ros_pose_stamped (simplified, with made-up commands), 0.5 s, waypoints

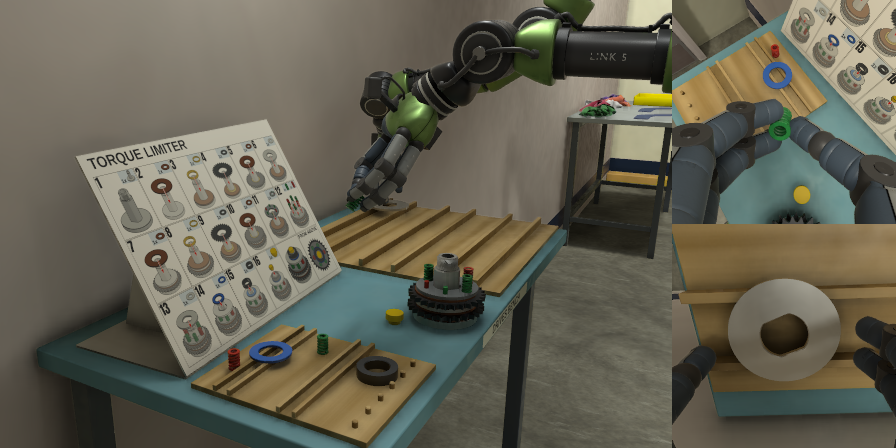R 583 -302 56, 0 0 -100, -3 100 0, 95, tips 0 -57 145, 12 56 147, -12 56 147. L 365 299 202, 37 54 -76, 75 -65 -10, 3, tips 0 11 145, 12 -9 146, -12 -8 146. Base. Camera 14 1018 392, 46 -85 -28, -88 -47 0
right_pose: {position: {x: 0.5833, y: -0.3018, z: 0.0563}, orientation: {x: 0.014, y: -1.000, z: -0.002, w: 0.000}}
right_gripper: {position: 0.0952}
right_thumb: {thumb_x: 0.0000, thumb_y: -0.0565, thumb_z: 0.1452}
right_index: {index_x: 0.0115, index_y: 0.0557, index_z: 0.1466}
right_middle: {middle_x: -0.0115, middle_y: 0.0559, middle_z: 0.1466}
left_pose: {position: {x: 0.3650, y: 0.2994, z: 0.2018}, orientation: {x: -0.859, y: -0.375, z: -0.294, w: 0.186}}
left_gripper: {position: 0.0027}
left_thumb: {thumb_x: 0.0000, thumb_y: 0.0110, thumb_z: 0.1447}
left_index: {index_x: 0.0115, index_y: -0.0092, index_z: 0.1463}
left_middle: {middle_x: -0.0115, middle_y: -0.0083, middle_z: 0.1461}
base: {forward: 0.0000, left: 0.0000, turn_left: 0.000}

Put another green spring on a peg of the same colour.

right_pose: {position: {x: 0.5833, y: -0.3017, z: 0.0564}, orientation: {x: 0.014, y: -1.000, z: -0.002, w: 0.000}}
right_thumb: {thumb_x: 0.0000, thumb_y: -0.0574, thumb_z: 0.1451}
right_index: {index_x: 0.0115, index_y: 0.0554, index_z: 0.1467}
right_middle: {middle_x: -0.0115, middle_y: 0.0563, middle_z: 0.1467}
left_pose: {position: {x: 0.2993, y: 0.2330, z: 0.1237}, orientation: {x: -0.802, y: -0.592, z: -0.077, w: 0.039}}
left_gripper: {position: 0.0000}
left_thumb: {thumb_x: 0.0000, thumb_y: 0.0038, thumb_z: 0.1417}
left_index: {index_x: 0.0115, index_y: -0.0031, index_z: 0.1441}
left_middle: {middle_x: -0.0115, middle_y: -0.0020, middle_z: 0.1434}
